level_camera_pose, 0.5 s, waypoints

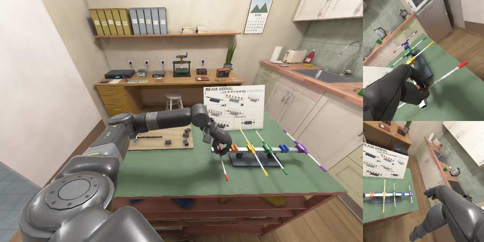R 374 36 177, 0 100 0, 62 0 79, 96, tips 15 -12 123, 21 106 124, 4 106 125, -13 107 122, -28 104 102. L 170 458 360, 1 100 -1, -100 1 4, 6, tips 15 -36 124, 24 -56 125, 6 -58 125, -10 -43 56, -22 -42 51. Base. Head 38 36. Camera 556, -1 61 79, 100 2 0
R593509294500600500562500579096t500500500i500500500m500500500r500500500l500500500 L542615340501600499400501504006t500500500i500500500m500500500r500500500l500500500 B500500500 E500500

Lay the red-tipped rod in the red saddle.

R594509294500600500562500579096 L542614340501600499400501503010t500502500i500497500m500497500 B500499500
